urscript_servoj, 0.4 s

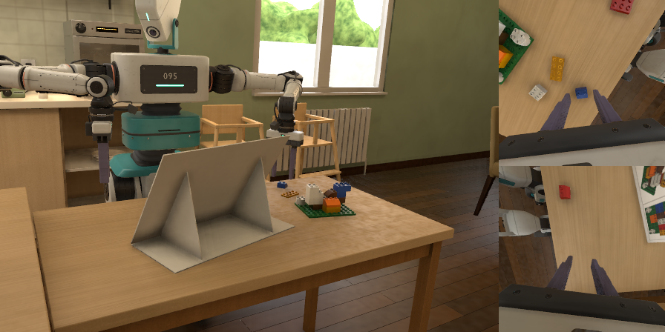R joints 98 67 -99 128 -89 86 -16, 353 -266 119, 0 0 -100, 97 -22 0, 46. L joints 68 87 -83 127 -100 79 -12, 320 375 50, 0 0 -100, -79 -61 0, 56. Torso joints 276. Base. Camera 1598 -478 482, -85 47 -26, 48 88 4
servoj([1.7092, 1.1637, -1.7361, 2.2314, -1.5490, 1.5074, -0.2840]) # right
rq_move(163) # right
servoj([1.1862, 1.5255, -1.4405, 2.2111, -1.7386, 1.3766, -0.2124]) # left
rq_move(143) # left
set_torso([0.276])
set_base([0.000, 0.000, 0.0000])

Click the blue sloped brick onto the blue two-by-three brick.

servoj([1.1283, 1.5013, -1.4781, 2.1791, -1.8012, 1.3038, -0.2016]) # left
